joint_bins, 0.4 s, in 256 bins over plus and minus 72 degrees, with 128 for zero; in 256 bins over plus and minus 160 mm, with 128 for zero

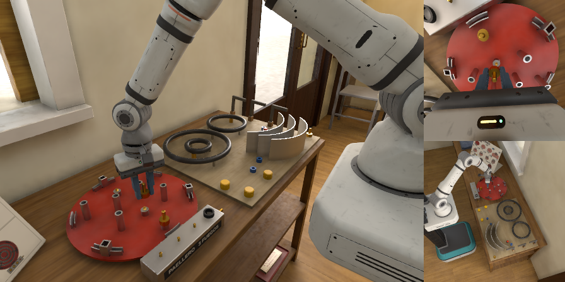R joints -25 51 96 0 33 -134, 572 239 93, 0 0 -100, 35 94 0, 24. Torso joints 576. Base. Camera 96 593 535, 52 -72 -46, -81 -59 0

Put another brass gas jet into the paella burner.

127 133 125 128 126 128 1 128 128 128 128
